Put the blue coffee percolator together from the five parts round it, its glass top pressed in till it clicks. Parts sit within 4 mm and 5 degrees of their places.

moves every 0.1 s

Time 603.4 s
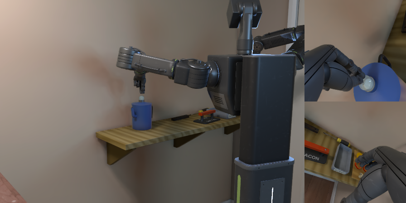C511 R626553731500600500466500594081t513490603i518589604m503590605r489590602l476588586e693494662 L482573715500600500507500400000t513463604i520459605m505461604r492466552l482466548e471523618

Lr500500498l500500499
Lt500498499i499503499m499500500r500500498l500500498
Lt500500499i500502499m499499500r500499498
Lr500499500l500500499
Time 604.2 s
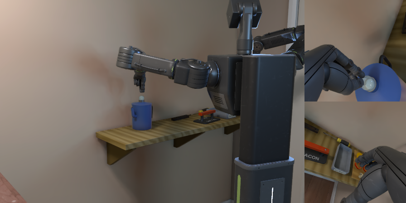C511 R626553731500600500466500594081t513490603i518589604m503590605r489590602l476588586e693494662 L482570715500600500507500400004t513470604i521454607m504452605r492465552l482466547e471522618

L502468477t500521501i501479501m500478501l500500501
L503469470i500484499r500500502l500500501
L503475467i499491498m501493499l500500501
L502485474t500502500l500500501
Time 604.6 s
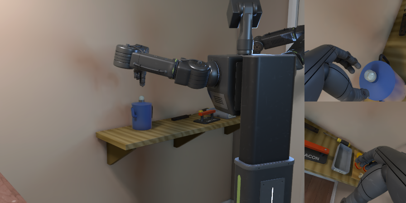C511 R626552731500600500466500594081t513490603i518589604m503590605r489590602l476588586e693494662 L483561705499600500507500400040t513487604i521435606m505434605r492465554l481467548e469520609

Li499499499r500500501l500500501
Lr500501502l501501502
L501499499t500499500
L501499499r500501501
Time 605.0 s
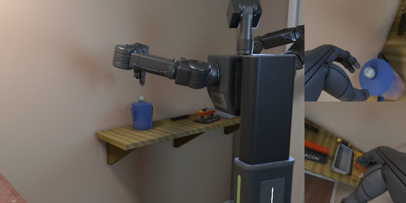C511 R626553731500600500466500594081t513490603i518589604m503590605r489590602l476588586e693494662 L483560703500600500507500400041t513487604i520434606m505434605r492466556l482467550e468520606

hold
hold
hold
hold
